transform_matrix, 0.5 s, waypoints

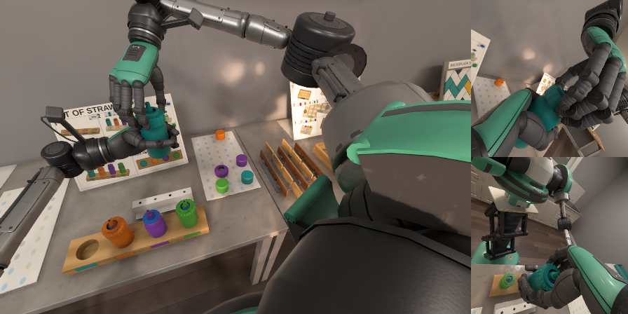R 452 -187 391, -4 5 -100, -53 85 6, 54, tips 15 13 125, 21 81 126, 4 83 126, -13 80 121, -27 84 109. L 425 -206 337, -80 -59 -3, -59 80 1, 10, tips 15 -26 122, 21 -58 123, 5 -45 119, -13 -51 121, -28 -63 108. Base. Head -44 42. Camera 66 -59 612, 52 -51 -68, -70 -72 1
right matrix: -0.847 -0.530 -0.039 0.452 -0.531 0.846 0.049 -0.187 0.007 0.062 -0.998 0.391; gripper: 0.054; thumb: 0.015 0.013 0.125; index: 0.021 0.081 0.126; middle: 0.004 0.083 0.126; ring: -0.013 0.080 0.121; little: -0.027 0.084 0.109
left matrix: -0.023 -0.593 -0.805 0.425 -0.027 0.805 -0.593 -0.206 0.999 0.008 -0.034 0.337; gripper: 0.010; thumb: 0.015 -0.026 0.122; index: 0.021 -0.058 0.123; middle: 0.005 -0.045 0.119; ring: -0.013 -0.051 0.121; little: -0.028 -0.063 0.108
base: 0.000 0.000 0.000
head: -0.773 0.741

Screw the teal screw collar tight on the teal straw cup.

right matrix: -0.940 -0.340 -0.035 0.452 -0.341 0.939 0.048 -0.186 0.017 0.057 -0.998 0.390; gripper: 0.036; thumb: 0.016 0.028 0.122; index: 0.021 0.072 0.124; middle: 0.005 0.074 0.125; ring: -0.013 0.074 0.122; little: -0.027 0.076 0.109
left matrix: -0.022 -0.622 -0.783 0.427 -0.027 0.783 -0.621 -0.207 0.999 0.007 -0.034 0.337; gripper: 0.000; thumb: 0.016 -0.050 0.116; index: 0.021 -0.049 0.122; middle: 0.005 -0.044 0.120; ring: -0.012 -0.050 0.121; little: -0.026 -0.061 0.107
head: -0.756 0.741
